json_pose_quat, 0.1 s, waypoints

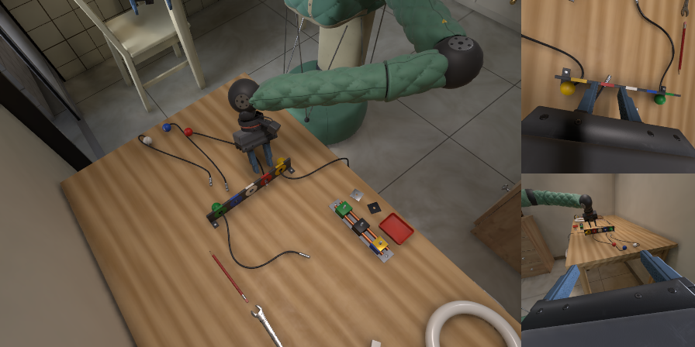R 680 -248 948, 35 92 -16, 93 -32 18, 110. L 804 470 832, 22 45 -87, 98 -14 17, 36. Camera 1079 893 1642, -27 -43 -86, -74 66 -10
{"right": {"position": [0.680, -0.248, 0.948], "rotation": [0.319, -0.582, -0.489, -0.567], "gripper": 0.110}, "left": {"position": [0.804, 0.470, 0.832], "rotation": [0.096, -0.717, -0.648, -0.238], "gripper": 0.036}}

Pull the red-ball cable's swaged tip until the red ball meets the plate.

{"right": {"position": [0.680, -0.247, 0.948]}, "left": {"position": [0.799, 0.486, 0.844], "rotation": [-0.051, -0.727, -0.650, -0.215]}}
